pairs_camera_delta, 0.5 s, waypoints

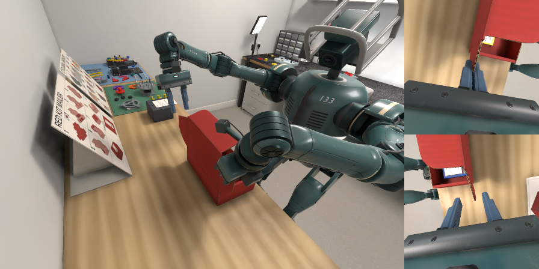R -79 -95 658, 17 93 31, -84 30 -45, 40. L 69 112 474, -20 54 82, 88 -27 39, 2. Base. Camera 535, 5 -81 -59

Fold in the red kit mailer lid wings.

R: position x=+11 y=+42 z=+17 rotation rx=-0.5 ry=+1.9 rz=+1.8 | L: position x=+0 y=+0 z=+0 rotation rx=+0.0 ry=+0.0 rz=+0.0 grip=-2 | base forward=+0 left=+0 turn_left=+0.0
